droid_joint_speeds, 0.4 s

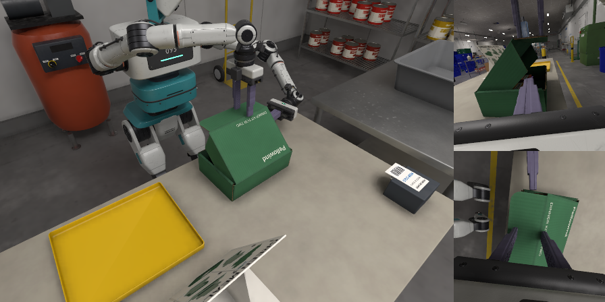R joints 117 -9 -106 54 -59 90 -32, 503 72 220, 5 0 -100, 100 1 5, 56. L joints 55 62 -81 78 1 64 -118, 500 190 106, 19 -98 0, -98 -19 0, 0. Torso joints 283. Base. Camera 1111 -498 734, -59 48 -65, 63 78 1

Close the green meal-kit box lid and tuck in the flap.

[-0.02, 0.02, -0.04, 0.10, -0.07, -0.13, 0.06, 0.56, -0.05, -0.09, 0.00, -0.12, -0.02, 0.05, -0.05, 1.00, 0.000, 0.000, 0.000, 0.000]
